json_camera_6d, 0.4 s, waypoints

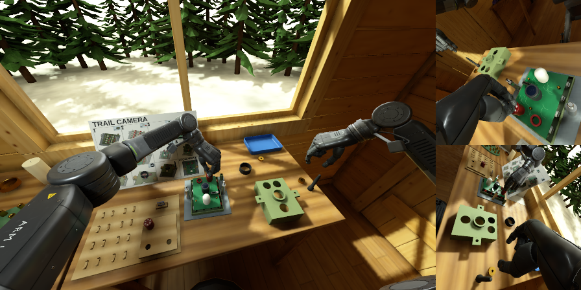R 355 63 537, -1 76 65, -96 -20 21, 23, tips 15 20 125, 15 73 126, 6 44 74, -10 40 66, -21 39 59. L -33 113 616, -1 76 65, -90 -28 33, 0, tips 15 -43 124, 24 -50 125, 6 -49 124, -10 -40 62, -21 -39 56. Base. Camera 567, 1 -76 -65
{"right": {"position": [0.355, 0.063, 0.537], "rotation": [-0.291, 0.619, -0.729, -0.956, -0.199, 0.213], "gripper": 0.023, "thumb": [0.015, 0.020, 0.125], "index": [0.015, 0.073, 0.126], "middle": [0.006, 0.044, 0.074], "ring": [-0.010, 0.040, 0.066], "little": [-0.021, 0.039, 0.059]}, "left": {"position": [-0.033, 0.113, 0.616], "rotation": [-0.433, 0.582, -0.688, -0.901, -0.285, 0.327], "gripper": 0.000, "thumb": [0.015, -0.043, 0.124], "index": [0.024, -0.050, 0.125], "middle": [0.006, -0.049, 0.124], "ring": [-0.010, -0.040, 0.062], "little": [-0.021, -0.039, 0.056]}, "base": [0.000, 0.000, 0.000]}

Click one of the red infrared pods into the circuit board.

{"right": {"position": [0.355, 0.063, 0.537], "rotation": [-0.292, 0.618, -0.730, -0.956, -0.199, 0.213], "gripper": 0.023, "thumb": [0.015, 0.020, 0.125], "index": [0.015, 0.072, 0.125], "middle": [0.006, 0.044, 0.074], "ring": [-0.010, 0.040, 0.066], "little": [-0.021, 0.039, 0.059]}, "left": {"position": [-0.032, 0.129, 0.627], "rotation": [-0.435, 0.578, -0.691, -0.901, -0.285, 0.328], "gripper": 0.000, "thumb": [0.017, -0.059, 0.117], "index": [0.021, -0.043, 0.122], "middle": [0.005, -0.043, 0.121], "ring": [-0.010, -0.041, 0.058], "little": [-0.021, -0.040, 0.052]}, "base": [0.000, 0.000, 0.000]}
